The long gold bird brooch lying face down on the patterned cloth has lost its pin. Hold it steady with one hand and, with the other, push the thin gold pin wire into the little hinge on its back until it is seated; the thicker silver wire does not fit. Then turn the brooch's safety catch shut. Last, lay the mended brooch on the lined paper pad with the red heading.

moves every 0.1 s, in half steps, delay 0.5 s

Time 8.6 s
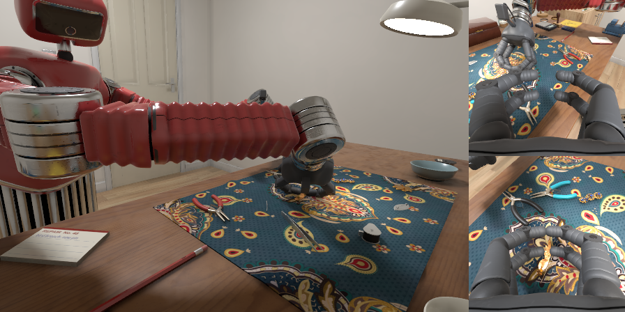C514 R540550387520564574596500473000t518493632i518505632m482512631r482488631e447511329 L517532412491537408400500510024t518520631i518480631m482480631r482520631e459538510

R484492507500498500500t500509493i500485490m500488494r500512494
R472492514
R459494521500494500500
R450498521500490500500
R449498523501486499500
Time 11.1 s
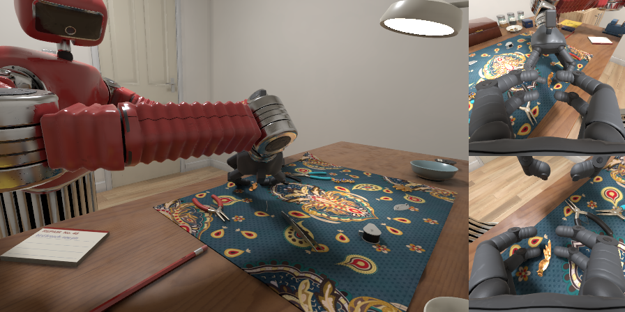C514 R513550400499564577600500501026t518479631i518521631m482519630r482482630e439512320 L517532412491537408400500510024t518520631i518480631m482480631r482520631e459538510

R507460484t500505500i500495500m500495500r500505500
R510456479497502500500i500495500
R510466476492508503500t500504500i500495500m500495500r500505500
R510478476483516506500t500503500i500496500
R511492475476522507500t500499500i500499500m500499500r500501500 L499498499501498501500
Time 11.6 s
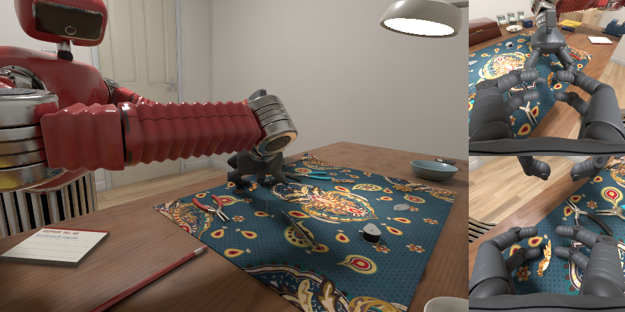C514 R513549399499564577600500501023t518481630i518520631m482519630r482481630e439511320 L517532412491537408400500510024t518520631i518480631m482480631r482520631e459538510

R516496470472524508500t500501499i500496498m500496498r500504498 L497500494
R517500466473526510500t500501500i500499500m500499500r500501500 L494504489504496499500
R518500465470526510500t500501500i500498500m500499500r500501500 L492508483507496499500
R517500466470526510500t500503499i500495498m500495498r500504498 L490510476508494500500
R518500467472526508500t500501500i500499500m500499500r500500501 L489512472511492500500
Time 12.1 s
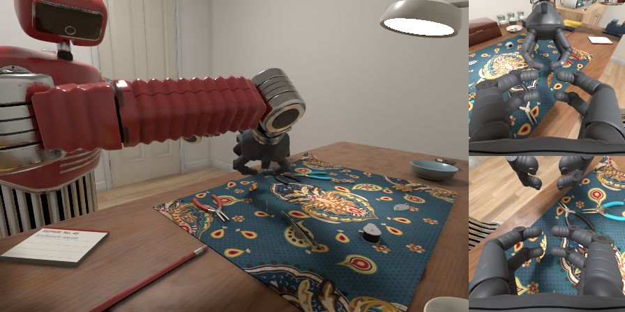C514 R516542394503570571600503493011t518486631i518513631m482513630r482487630e439505320 L517532412491538408400500510024t518520631i518480631m482480631r482520631e459538510

R518502467472526508500i500501501m500502501r500498501 L489516469511490500500
R518500467470526510500e514466523 L489514469511492500500
R518500467470526510500 L489514469511492500500
R518500465472526508500i500501500 L489514469513492499500
R518502467473524510500 L489514469511492497500
